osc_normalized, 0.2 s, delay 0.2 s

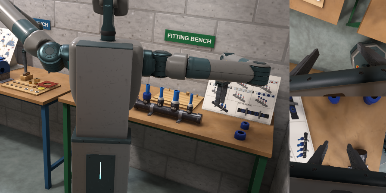R 337 -646 120, 0 1 -100, -75 66 0, 62. L 569 447 179, 0 0 -100, 0 -100 0, 128. Base. Camera -1213 -61 717, 93 -9 -35, -6 -99 8

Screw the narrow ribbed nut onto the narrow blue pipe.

[-0.129, -0.234, -0.097, 0.000, 0.004, 0.221, 0.03, 0.000, 0.000, 0.000, 0.000, 0.000, 0.000, -1.00, 0.000, 0.000, 0.000]
